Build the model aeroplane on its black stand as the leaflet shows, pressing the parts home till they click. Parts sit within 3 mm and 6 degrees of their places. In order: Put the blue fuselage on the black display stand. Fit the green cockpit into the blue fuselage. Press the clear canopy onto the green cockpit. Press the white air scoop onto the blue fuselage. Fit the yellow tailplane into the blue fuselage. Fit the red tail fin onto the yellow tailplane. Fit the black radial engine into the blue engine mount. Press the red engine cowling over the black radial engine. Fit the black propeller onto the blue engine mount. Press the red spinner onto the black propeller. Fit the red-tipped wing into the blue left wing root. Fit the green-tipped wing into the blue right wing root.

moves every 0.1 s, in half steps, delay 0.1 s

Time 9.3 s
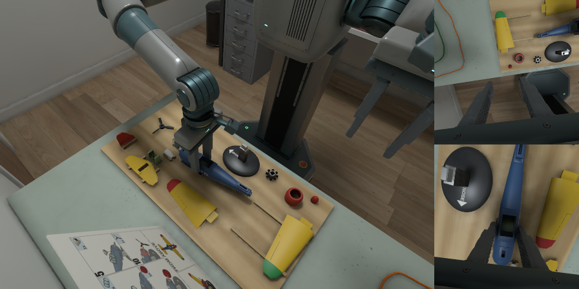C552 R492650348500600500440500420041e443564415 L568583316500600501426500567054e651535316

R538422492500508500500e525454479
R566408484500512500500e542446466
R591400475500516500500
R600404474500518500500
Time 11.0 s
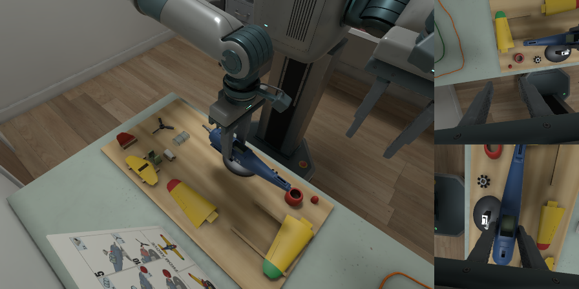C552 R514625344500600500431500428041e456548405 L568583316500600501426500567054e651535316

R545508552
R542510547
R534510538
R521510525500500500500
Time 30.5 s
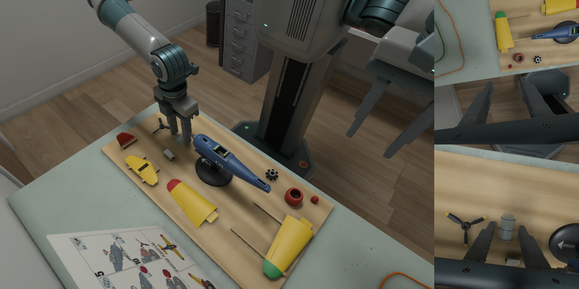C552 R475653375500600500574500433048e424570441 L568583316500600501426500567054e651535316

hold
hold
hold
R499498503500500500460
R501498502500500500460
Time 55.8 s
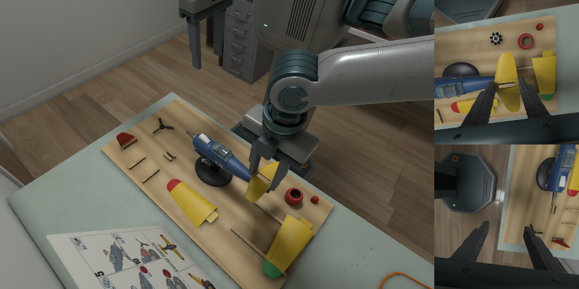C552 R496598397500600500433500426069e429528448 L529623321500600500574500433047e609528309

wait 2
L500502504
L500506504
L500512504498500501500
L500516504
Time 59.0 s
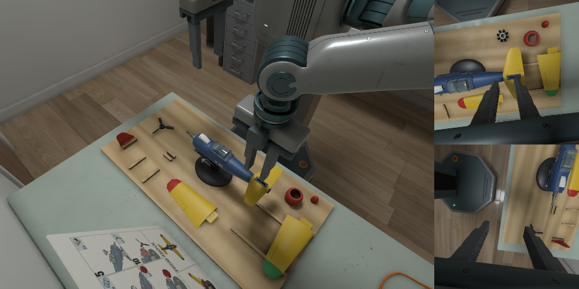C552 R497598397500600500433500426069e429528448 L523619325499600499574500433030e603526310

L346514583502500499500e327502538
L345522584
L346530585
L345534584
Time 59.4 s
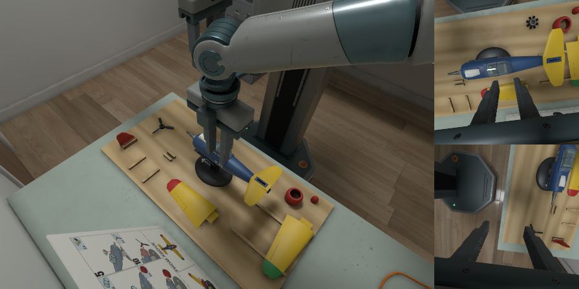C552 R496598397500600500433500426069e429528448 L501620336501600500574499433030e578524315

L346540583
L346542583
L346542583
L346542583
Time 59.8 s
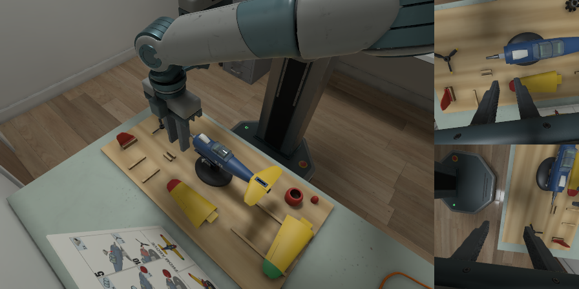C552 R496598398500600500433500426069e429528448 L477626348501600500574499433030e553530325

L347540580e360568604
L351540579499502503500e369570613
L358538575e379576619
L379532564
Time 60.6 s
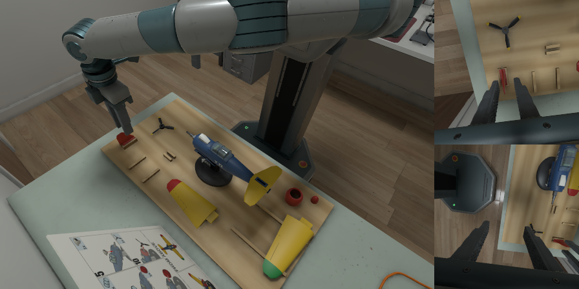C552 R496598398500600500433500426069e429528448 L436637370501600501574500433030e518550355

hold
hold
hold
hold
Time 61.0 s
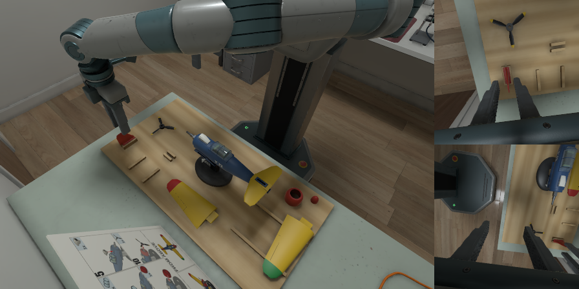C552 R496598398500600500433500426069e429528448 L435638370500600500574500433030e517550356

hold
L503496498
L505496497
hold
hold
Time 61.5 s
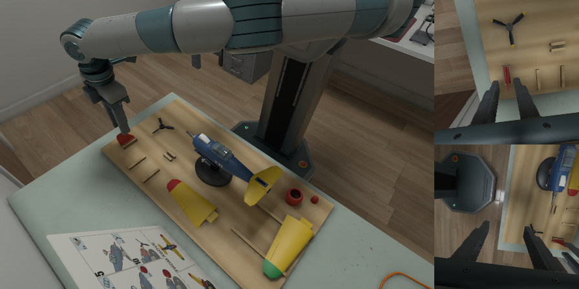C552 R496598398500600500433500426069e429528448 L435637370500600500574500433030e517550356

hold
L504506500
L504516500
L504534500
L504546500
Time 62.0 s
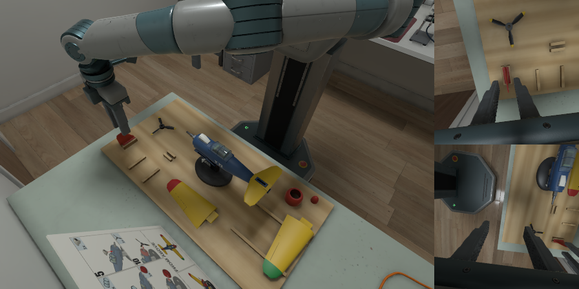C552 R496598398500600500433500426069e429528448 L435638370500600500574500433030e517551356

L506552501
L503548501
L503538501
L503526501
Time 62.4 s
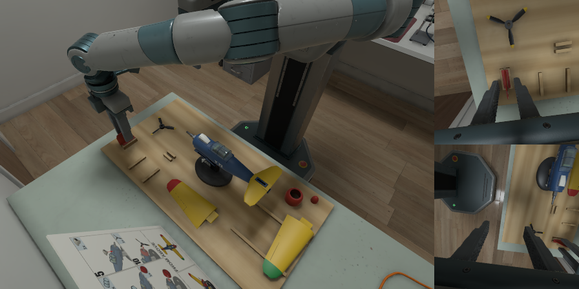C552 R496598398500600500433500426069e429528448 L435646370500600500574500433030e516555356

L503514501
hold
hold
hold
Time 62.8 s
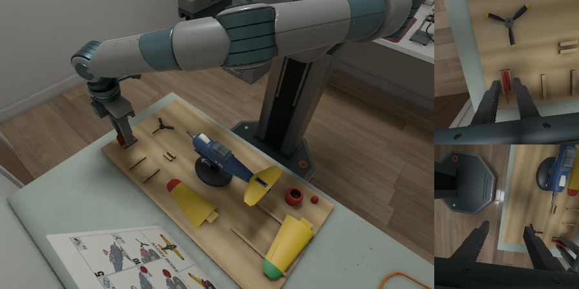C552 R496598398500600500433500426069e429528448 L435649370500600500574500433030e516558356

L503498501500500500470
hold
hold
hold
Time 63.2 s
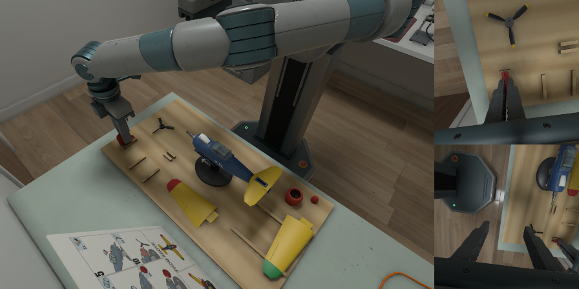C552 R496598398500600500433500426069e429528448 L435650370500600500574500433004e516558356

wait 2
L506492501
L506482501
L504466500
L508448497500498500500
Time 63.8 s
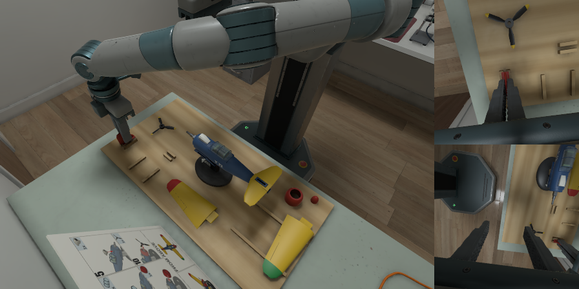C552 R496598398500600500433500426069e429528448 L435648370500600500574500433004e516557356

L521424489500490500500
L539402479500482500500
L561386465500470500500
L582380454502462499500
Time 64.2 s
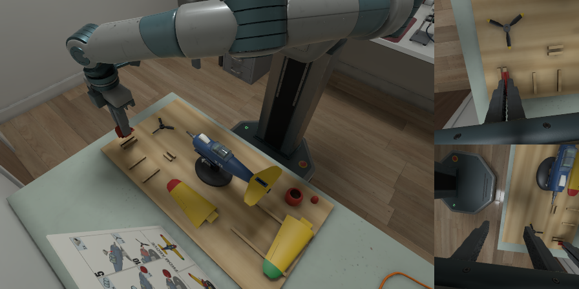C552 R496598398500600500433500426069e429528448 L438637368500600500577500437004e519550353

L605394442502450499500
L624416434502440499500e605404420
L638442425502434499500
L646462420502430499500
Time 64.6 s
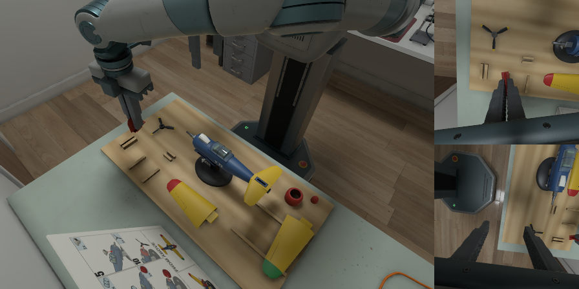C552 R496598398500600500433500426069e429528448 L453622359499600500591501459004e532534342

L651476417501428497500
R503500498 L653486416501426497500
R503504486 L652494418501426497500
R501512468 L652498418501426497500
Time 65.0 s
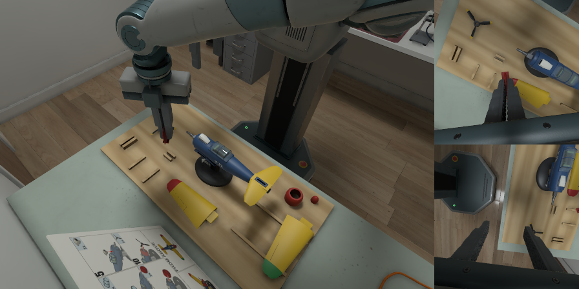C552 R496598397500600500433500426069e429528448 L475618347499600500600501496004e552522330

R501526435e515520452 L654500417501426497500
R500540400e522530431 L653500416502426499500e643492441
R502554370e532542410 L651498417502426499500e649510439
R500562352e540552400 L649500418502428499500e655528441
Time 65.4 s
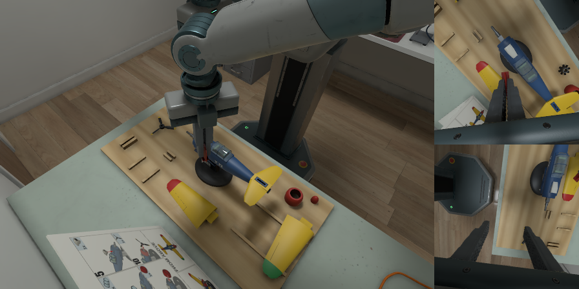C552 R496602387500600501433501426069e431531443 L498618334499600500594501534004e573517321

R499566348e545556400 L642500420499430498500e646526453
R499568355 L631500430499436498500
R499568372 L601498447499450498500e604524476
R498570394 L574496464499464498500e575532480
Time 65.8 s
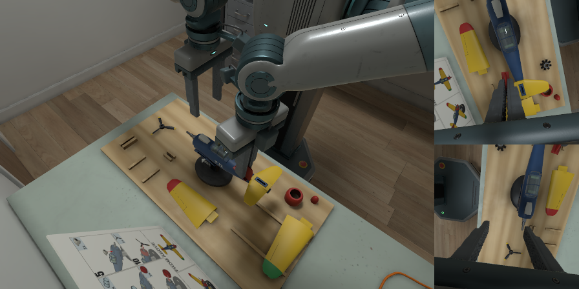C552 R496612364500600502433502426069e437538427 L520618321499600500575501566004e597520313

R498570423496498500500 L542498480
R497572447
R499570472 L506498498
R500564488
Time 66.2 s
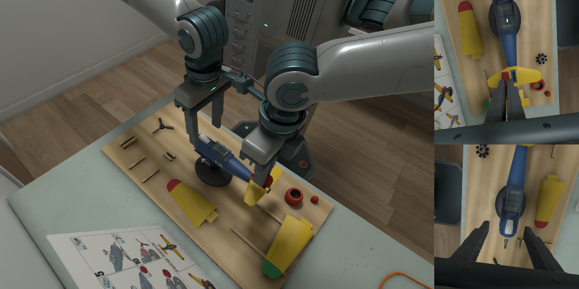C552 R496624352500600501433501425069e442546418 L527618317500600500567500574004e607523311

R501552497
R501538502
hold
R499510503498500501460
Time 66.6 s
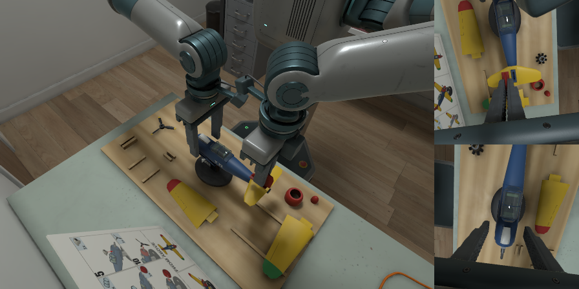C552 R496632351500600500434500425069e443552416 L527618317500600500567500574004e607524311

R499502503500500500460
R499500503500500500465
hold
hold
hold
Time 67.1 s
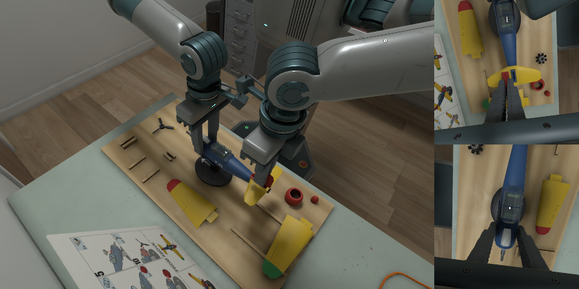C552 R496633351500600500434500425041e443553416 L527618317500600500567500574004e608524311

hold
hold
L498498504
L496498505
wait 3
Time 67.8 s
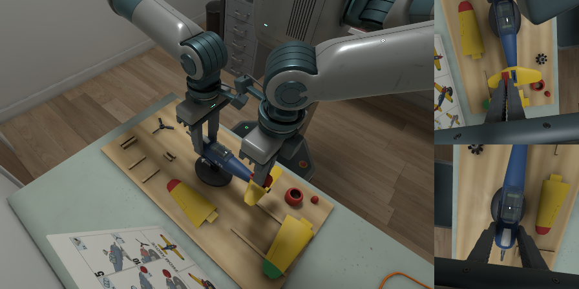C552 R496633351500600500434500425041e443553416 L526618318500600500567500574004e607524311

hold
L505500508
L510502512499498498500
L516508521
L520512523
L516514521
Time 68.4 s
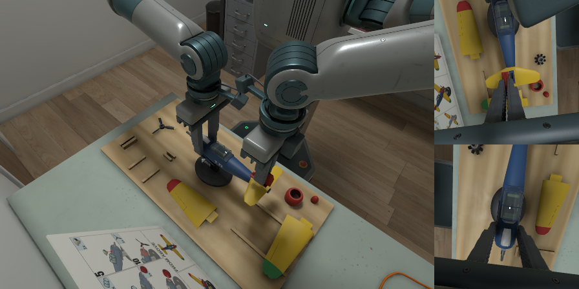C552 R496633351500600500434500425041e443553416 L528619319500600500566500575004e607523311

L509512513
L504510507
L500508504
L499506503
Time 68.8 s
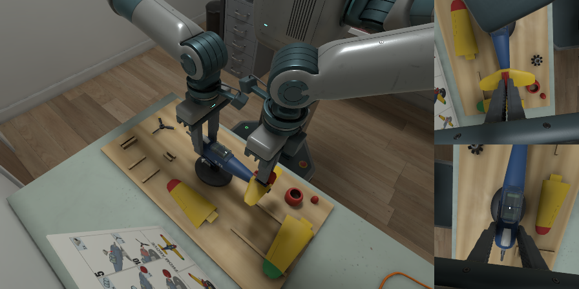C552 R496633351500600500434500425041e443553416 L529621321500600500566500575004e608524310

L499506503
L499506503
L501506502
hold
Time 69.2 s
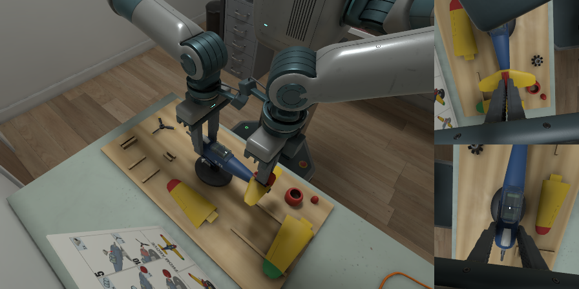C552 R496633351500600500434500425041e443553416 L529622321501600500566500575004e608525310

hold
L499502503
hold
hold
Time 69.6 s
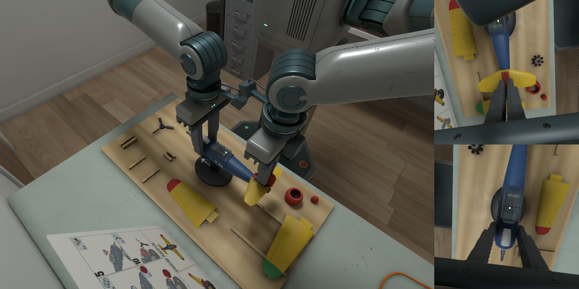C552 R496633351500600500434500425041e443553416 L530623321501600500566500575004e608525310

hold
L499502503
L499504503
L499508503
L499508503
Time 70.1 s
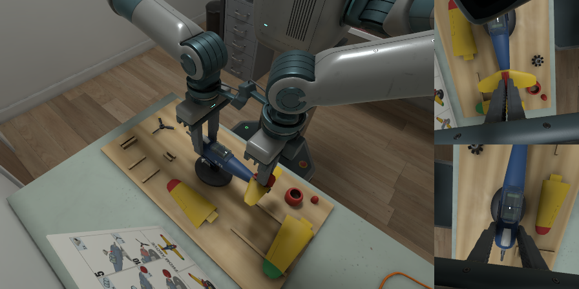C552 R496633351500600500434500425041e443553416 L530624321501600499566500575004e608525310

R499504503 L500512504
R499510503 L499514503
R499516503 L499518503
R499522503 L499524503
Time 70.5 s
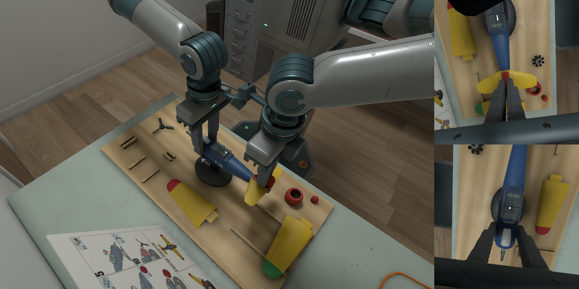C552 R496633351500600500434500425041e443553416 L530625321500600499566500575004e607526310

hold
L499522503
R499514503 L499514503
R499508503 L499504503
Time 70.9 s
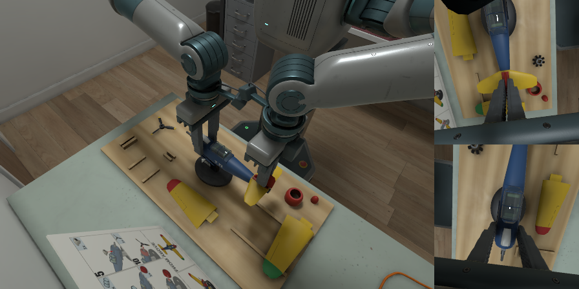C552 R496633351500600500434500425041e443553416 L530625321500600499566501575004e607526309

R499502503 L499498503
R499500503 L499492503
R499498503 L499490503
hold
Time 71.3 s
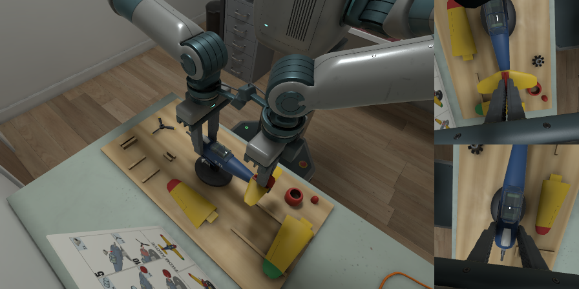C552 R496633351500600500434500425041e443553416 L530625321501600500566500575004e608527309

hold
L500492504
hold
hold
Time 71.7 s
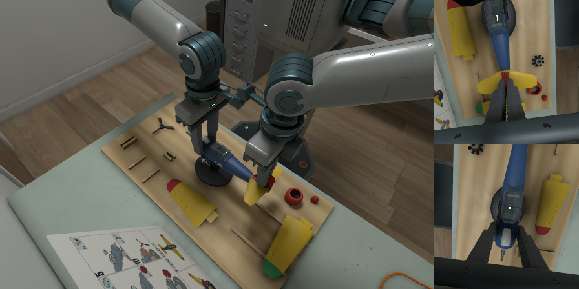C552 R496633351501600500434500425041e442553417 L529625321501600500566500575004e607526310

L500496504
R501498502501502502524 L499500503500500500518
hold
hold
R499500503
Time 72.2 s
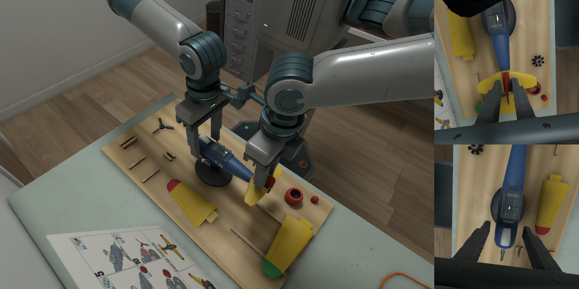C552 R496633351500600500434500425065e443553416 L529624321501600499566500575022e607526310

hold
R499492503 L500492504
R500484504 L500484504
R500466504 L500466504
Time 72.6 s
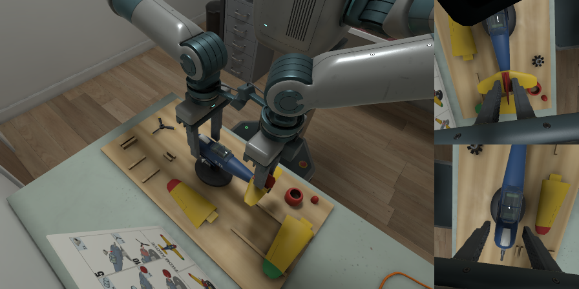C552 R496632351500600500433500426065e443553416 L529624321501600500566500575022e607526310

R502450503497500499488 L499450503
R517434501492504495500 L499436503
R538428499483508492500 L499430503500500500540e509470513
R578432495466518481500e483472525 L499434503501500502540e511472514
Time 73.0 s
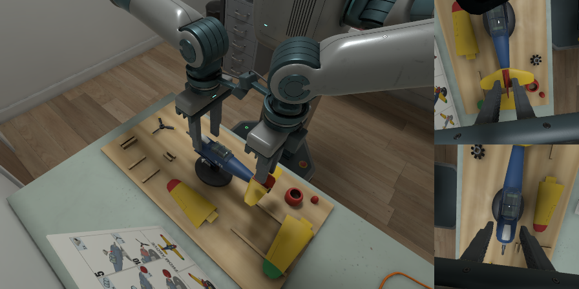C552 R497625351501600498433499426053e443549417 L529617321501600500566500575025e609524311

R614446493450526470500 L499446503501500502530
R638484492442532461500 L500464504
R648526493440534455500 L500480504
R640570495445530455500
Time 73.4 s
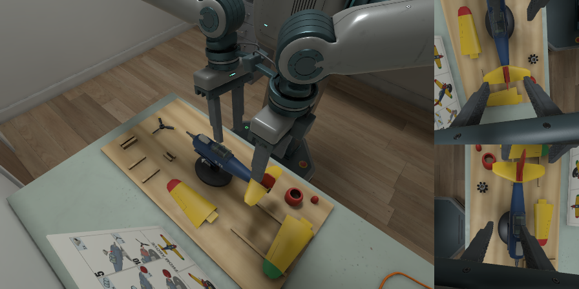C552 R513618349512595473423492437053e440546421 L530609321500600500566500575070e611519313

R627600497450524456500
R613612498457520459500
R598608501462516463500
R578588502472512471500
